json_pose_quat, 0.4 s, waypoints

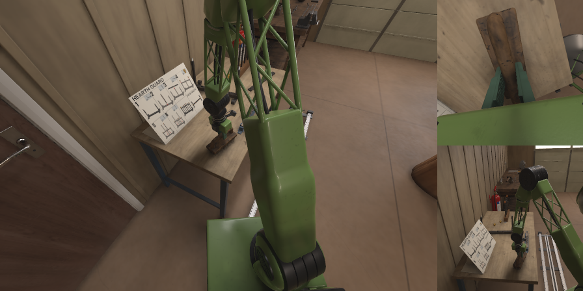R 609 133 808, 3 -13 -99, -73 -68 7, 21. Base. Camera 15 190 1487, 62 -4 -78, -6 -100 0
{"arm": {"position": [0.609, 0.133, 0.808], "rotation": [0.056, 0.916, -0.395, 0.040], "gripper": 0.021}, "base": [0.000, 0.000, 0.000]}

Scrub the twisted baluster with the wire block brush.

{"arm": {"position": [0.609, 0.133, 0.809], "gripper": 0.040}}
